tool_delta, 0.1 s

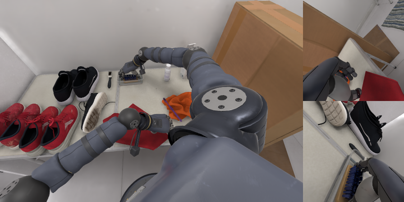R -142 601 654, -1 98 21, -100 0 -7, 96, tips 15 -15 122, 21 107 124, 4 108 124, -13 109 121, -28 104 102. L 44 559 257, 7 95 31, -100 6 3, 28, tips 15 -25 124, 21 -69 125, 4 -68 125, -12 -69 122, -28 -71 109. Camera 629, 0 80 61, 100 0 0

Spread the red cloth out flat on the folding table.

R500500500t500501500i500501499m500500500r500500500l500501499 L500500500500500500501t500501500m500500499r500500500l500500500
